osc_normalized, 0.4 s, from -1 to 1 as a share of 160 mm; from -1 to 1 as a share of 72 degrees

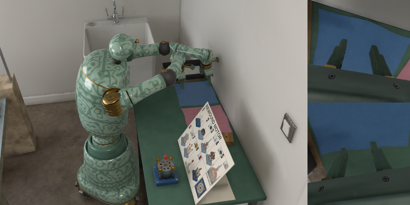R 509 158 83, 14 8 -99, 16 -99 -6, 45. L 686 186 83, 15 8 -99, 15 -99 -5, 45. Base. Camera 278 -1538 1335, 2 77 -63, 100 -5 -2

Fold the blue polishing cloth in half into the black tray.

[0.028, 0.027, -0.068, -0.032, -0.012, -0.054, 0.18, 0.050, -0.050, -0.065, -0.037, -0.012, -0.054, 0.19, 0.000, 0.000, 0.000]
